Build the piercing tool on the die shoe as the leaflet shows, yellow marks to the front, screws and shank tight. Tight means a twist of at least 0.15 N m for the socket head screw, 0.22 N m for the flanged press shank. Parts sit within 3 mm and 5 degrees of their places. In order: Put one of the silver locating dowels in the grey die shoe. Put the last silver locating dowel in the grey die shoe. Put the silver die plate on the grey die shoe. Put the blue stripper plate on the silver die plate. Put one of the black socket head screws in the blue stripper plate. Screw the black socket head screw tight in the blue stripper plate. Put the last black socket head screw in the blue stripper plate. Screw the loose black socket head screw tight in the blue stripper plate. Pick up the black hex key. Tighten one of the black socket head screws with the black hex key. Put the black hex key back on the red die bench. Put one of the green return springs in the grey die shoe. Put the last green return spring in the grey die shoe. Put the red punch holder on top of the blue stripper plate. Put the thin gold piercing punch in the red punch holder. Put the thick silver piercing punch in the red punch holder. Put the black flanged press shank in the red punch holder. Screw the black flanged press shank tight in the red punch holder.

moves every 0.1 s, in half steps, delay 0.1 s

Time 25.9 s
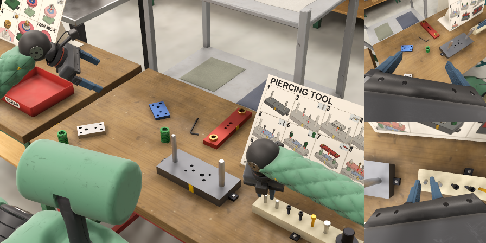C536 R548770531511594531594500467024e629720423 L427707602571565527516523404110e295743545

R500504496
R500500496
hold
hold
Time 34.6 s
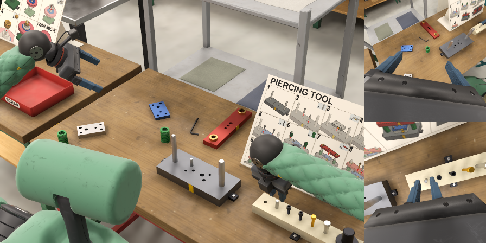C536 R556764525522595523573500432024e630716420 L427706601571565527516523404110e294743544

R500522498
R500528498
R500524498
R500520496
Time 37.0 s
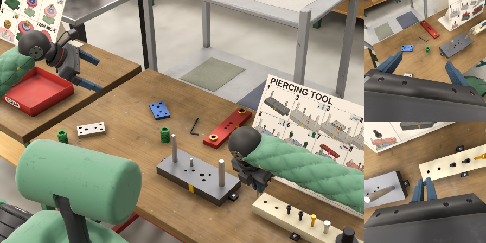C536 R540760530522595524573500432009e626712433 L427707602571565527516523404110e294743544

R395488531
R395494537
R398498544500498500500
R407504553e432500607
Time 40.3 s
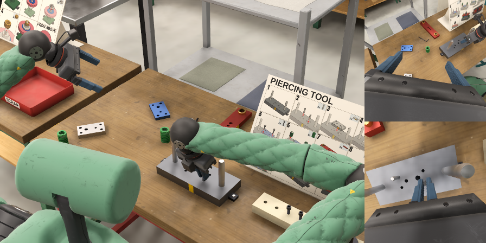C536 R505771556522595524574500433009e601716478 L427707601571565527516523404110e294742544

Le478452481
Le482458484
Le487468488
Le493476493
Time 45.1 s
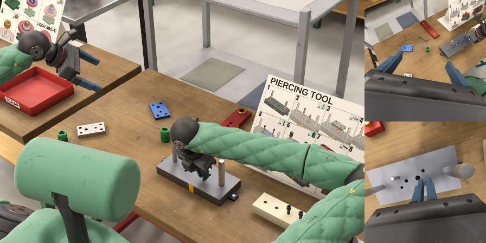C536 R505771556522595524574500433009e601715478 L427707601571565527516523404110e285722535

L466540548493534521500
R500496498 L461550556492550529500
R499474496 L461558558496558536500
R496452485 L461562552499560538500
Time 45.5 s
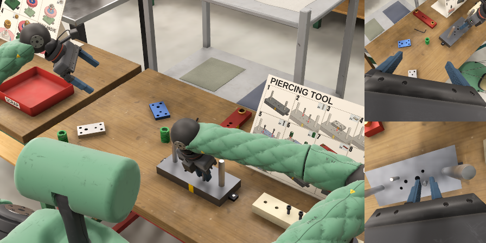C536 R505772556522595524574500433023e601716478 L421715611566575508491519402110e291730543

R495440457500496500500 L464566546505560539500
R501440428500494502500 L467570540509560537500
R528442421500490502500 L471574537513560538500e557518545
R557448430500488500500 L474576533516558536500e535488530
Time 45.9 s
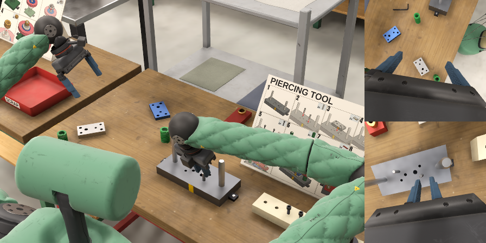C536 R504761549521595525576500435023e603710475 L413729622543589486446513417110e306741556

R580452441500488500500 L478582530520558535500e522482521
R591458449498490500500 L479588526524558531500
R594462457498490500500e555496400 L484590518527556526500
R596464459498488500500e551498396 L486594514526552521500
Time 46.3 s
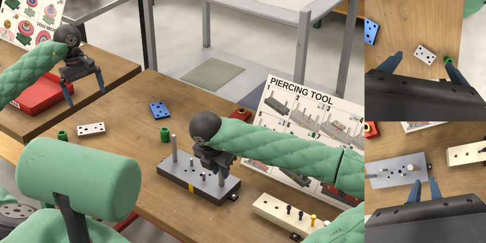C536 R519752536519595526581500441023e615707456 L408747629515598487415506448110e310738560

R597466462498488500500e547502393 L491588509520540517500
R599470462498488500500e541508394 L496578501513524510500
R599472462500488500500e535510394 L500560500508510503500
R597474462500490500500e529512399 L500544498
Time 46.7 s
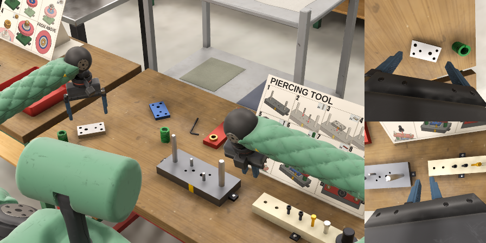C536 R539745529516595527586500449023e625706432 L406766631501600499403500476110e308741558

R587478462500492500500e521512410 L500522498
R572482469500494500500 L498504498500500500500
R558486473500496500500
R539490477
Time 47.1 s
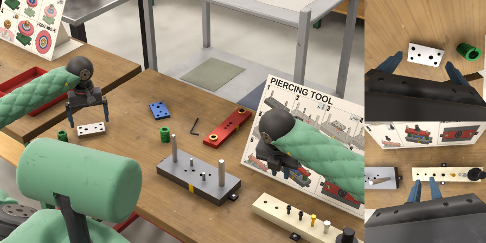C536 R558741521514595528589500454023e630708411 L406773631500600500403500477110e307742556

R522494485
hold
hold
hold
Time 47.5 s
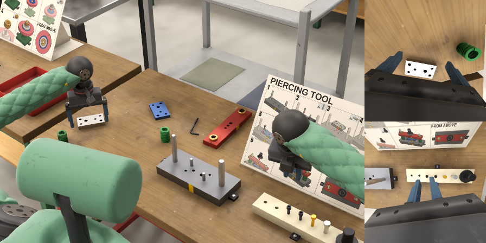C536 R563740519514595528589500455023e631709405 L406772631500600500403500477110e307742556

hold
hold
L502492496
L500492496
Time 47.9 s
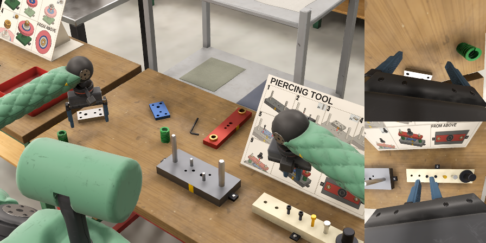C536 R563740519514595528589500455023e631709405 L406772631500600500403500477110e307742556

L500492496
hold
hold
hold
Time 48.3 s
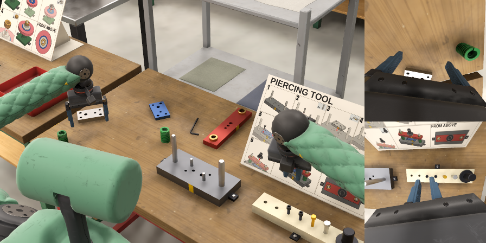C536 R563740519514595528589500455023e631709405 L406772631500600500403500477110e307742557

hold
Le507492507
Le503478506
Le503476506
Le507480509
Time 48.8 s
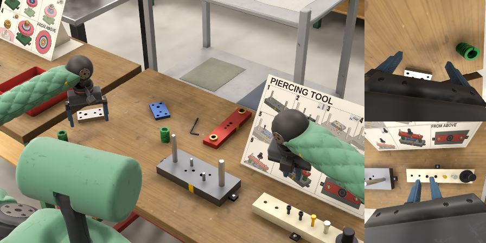C536 R563740519514595528589500455023e631708405 L406772631500600500403500477110e306739556

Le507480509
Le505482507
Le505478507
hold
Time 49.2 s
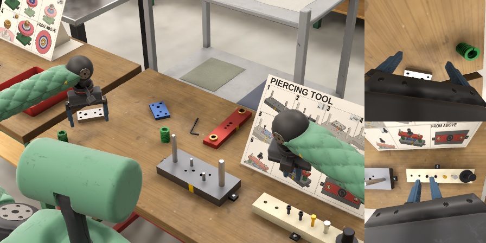C536 R563740519514595528589500455023e631709405 L406772631500600500403500477110e305734556

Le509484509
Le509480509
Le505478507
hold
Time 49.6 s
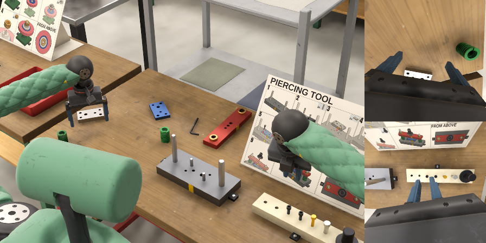C536 R563740519514595528589500455023e631708405 L406772631500600500403500477110e305729556

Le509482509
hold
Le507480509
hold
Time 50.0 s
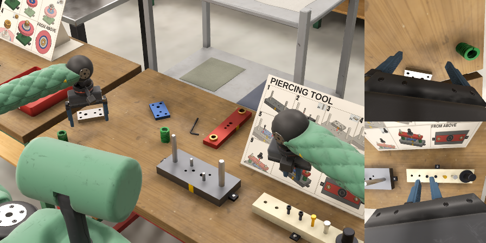C536 R563740519514595528589500455023e631708405 L406772631500600500403500477110e304725556

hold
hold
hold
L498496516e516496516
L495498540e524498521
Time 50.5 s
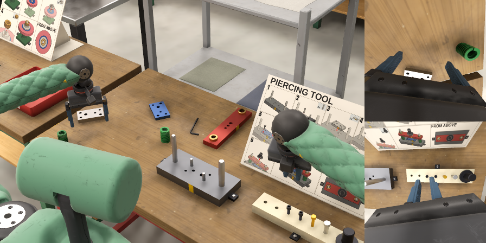C536 R563740519514595528589500455023e631708405 L406772631500600500403500477110e304723556

L491498559e535500530
L489500571e540502533
L489496569502500502500
L491496559
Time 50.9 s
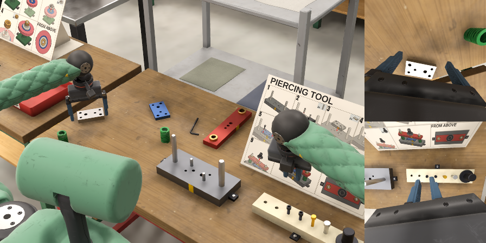C536 R563740519514595528589500455023e631708405 L404772643500600499403500477110e308723560

L492496545
L494496532
L498496516
L500496504
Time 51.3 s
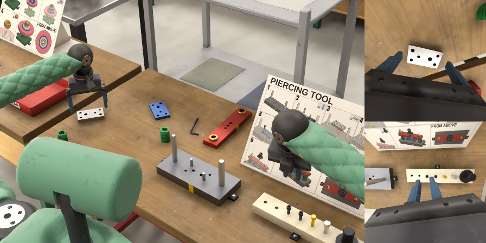C536 R563740519514595528589500455023e631708405 L402772653500600500403500477110e313723563

hold
hold
hold
L502512498
